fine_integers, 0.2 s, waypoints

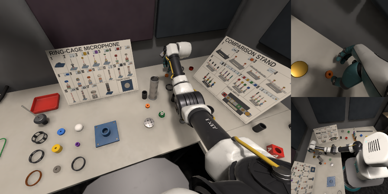R 688 -386 67, 0 0 -100, 100 -8 0, 43, tips 15 17 124, 24 76 125, 6 76 125, -10 40 67, -21 39 59. Base. Head -18 48. Camera 100 -28 596, 58 -20 -79, -31 -95 2
68791,-38634,6682,23089,21255,-10,4349,1504,1748,12398,2386,7602,12518,600,7591,12544,-984,4024,6658,-2124,3886,5948,0,0,0,-3147,8388

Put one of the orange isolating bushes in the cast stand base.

68285,-38744,3862,23093,21253,-9,4364,1515,1733,12397,2382,7597,12486,596,7615,12588,-987,4058,6618,-2058,3910,5982,6,0,4,-3140,8387
